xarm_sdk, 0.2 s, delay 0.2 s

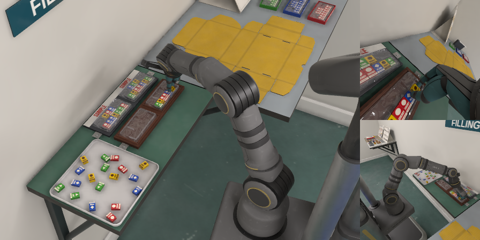R 434 -335 834, 15 9 -98, -11 -99 -10, 5, tips 12 27 105, 13 52 105, 6 37 55. Base. Camera 72 717 1829, 21 -66 -72, -95 -31 1
arm.set_servo_cartesian([433.7, -335.4, 833.9, -174.1, -8.0, -7.0])
arm.set_gripper_position(49)
arm.move_thumb(12.1, 27.1, 104.6)
arm.move_index(12.9, 51.7, 104.9)
arm.move_middle(5.7, 37.0, 55.4)
base.move(0.0, 0.0, 0.0)

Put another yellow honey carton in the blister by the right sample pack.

arm.set_servo_cartesian([435.1, -332.7, 831.6, -174.0, -6.1, -7.0])
arm.set_gripper_position(17)
arm.move_thumb(12.1, 28.1, 104.6)
arm.move_index(12.9, 50.7, 104.9)
arm.move_middle(5.6, 37.0, 56.1)
base.move(0.0, -0.1, 0.0)
